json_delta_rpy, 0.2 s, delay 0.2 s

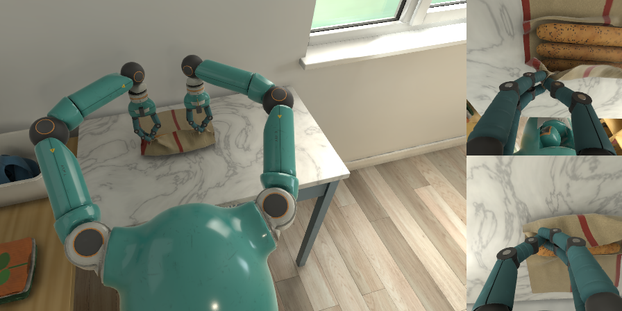R 540 -93 959, -16 0 -99, -3 100 0, 0, tips 0 -6 145, 12 -1 145, -12 5 147. L 537 92 960, -17 -1 -99, 3 -100 1, 0, tips 0 7 146, 12 -5 148, -12 -4 147. Base. Camera -313 -28 1748, 65 -14 -75, -22 -98 0

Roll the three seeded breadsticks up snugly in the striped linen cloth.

{"right": {"position": {"x": 9.4, "y": -0.3, "z": 6.7}}, "left": {"position": {"x": 9.3, "y": -0.4, "z": 6.8}, "rotation": {"roll": -0.1, "pitch": 0.1, "yaw": 0.1}}}
